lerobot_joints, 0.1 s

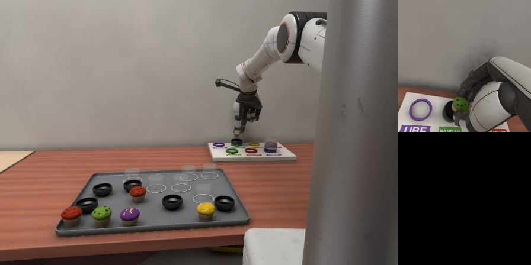R joints -7 62 44 -26 41 24, 947 106 890, 8 11 -99, 96 -27 5, 29, tips 21 41 176, 33 92 178, 9 91 177, -14 59 84, -30 57 76. Torso joints 491. Base. Camera -215 249 1143, 97 2 -22, 3 -100 0
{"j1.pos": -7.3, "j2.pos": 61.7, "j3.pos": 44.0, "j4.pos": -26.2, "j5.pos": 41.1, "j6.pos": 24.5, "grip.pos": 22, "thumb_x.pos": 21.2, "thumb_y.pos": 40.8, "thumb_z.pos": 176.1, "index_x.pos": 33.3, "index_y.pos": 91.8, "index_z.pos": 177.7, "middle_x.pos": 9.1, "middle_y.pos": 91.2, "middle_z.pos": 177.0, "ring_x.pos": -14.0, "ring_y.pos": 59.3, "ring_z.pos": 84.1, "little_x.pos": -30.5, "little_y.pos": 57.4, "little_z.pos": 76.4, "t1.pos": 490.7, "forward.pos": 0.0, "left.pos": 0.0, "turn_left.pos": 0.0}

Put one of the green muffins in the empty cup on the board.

{"j1.pos": -7.4, "j2.pos": 61.4, "j3.pos": 44.8, "j4.pos": -26.7, "j5.pos": 40.4, "j6.pos": 26.0, "grip.pos": 11, "thumb_x.pos": 21.4, "thumb_y.pos": 44.3, "thumb_z.pos": 175.3, "index_x.pos": 33.3, "index_y.pos": 89.9, "index_z.pos": 177.4, "middle_x.pos": 9.1, "middle_y.pos": 89.9, "middle_z.pos": 176.6, "ring_x.pos": -14.4, "ring_y.pos": 58.9, "ring_z.pos": 84.1, "little_x.pos": -29.8, "little_y.pos": 56.9, "little_z.pos": 76.9, "t1.pos": 490.7, "forward.pos": 0.0, "left.pos": 0.1, "turn_left.pos": 0.0}
